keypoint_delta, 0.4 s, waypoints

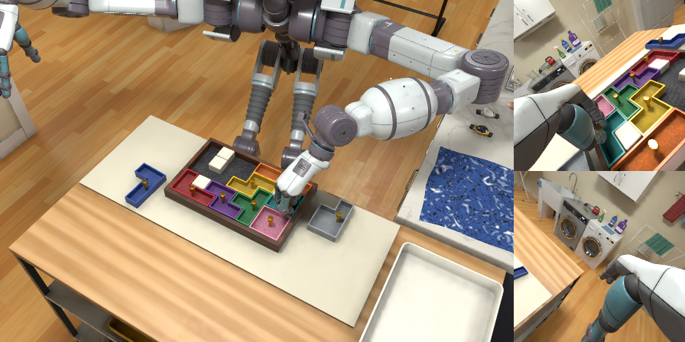R -587 776 981, 0 100 0, -27 0 -96, 119, tips 21 -14 152, 30 130 154, 6 130 155. L 103 1026 768, -2 100 1, 67 0 74, 3, tips 21 -45 153, 34 -68 155, 9 -69 154. Base. Camera 1092, 1 76 65, 100 -2 0

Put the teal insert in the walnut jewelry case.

R500500500t500500500i500500500 L500495499503501504497501497t500502500i500498500m500499500
